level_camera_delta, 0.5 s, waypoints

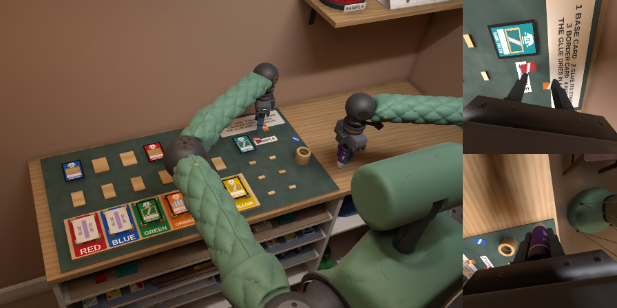R 448 1042 1093, 0 100 0, 39 0 -92, 29. L 180 1096 1309, 0 100 -1, -7 1 100, 48. Base. Camera 1163, 5 69 72, 100 -7 0

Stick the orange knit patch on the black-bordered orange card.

R500500500500500500492 L530534537501482500500 B500500500
